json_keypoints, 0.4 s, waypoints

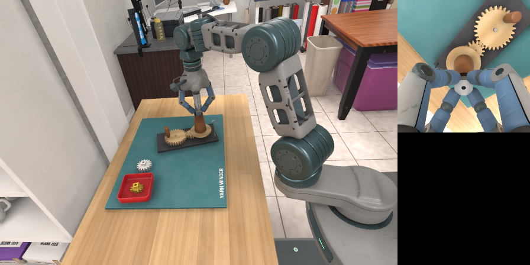R 501 -333 143, 0 0 -100, 16 -99 0, 21, tips 0 -20 156, 20 0 157, 0 20 156, -20 0 156. Base. Camera 414 386 607, 10 -78 -62, -99 -5 -10
{"arm": {"points": [500.4, -333.0, 263.0, 497.2, -312.5, 143.1, 503.8, -353.0, 143.0], "thumb": [0.0, -20.0, 155.5], "index": [19.7, 0.0, 156.5], "middle": [0.0, 20.0, 156.5], "ring": [-20.2, 0.0, 156.2]}, "base": [0.0, 0.0, 0.000]}

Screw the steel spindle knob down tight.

{"arm": {"points": [500.4, -333.0, 264.9, 509.6, -323.2, 145.0, 491.6, -342.4, 144.9], "thumb": [0.0, -10.1, 150.7], "index": [0.8, 0.0, 146.6], "middle": [0.0, 1.2, 146.6], "ring": [-2.3, 0.0, 147.2]}}
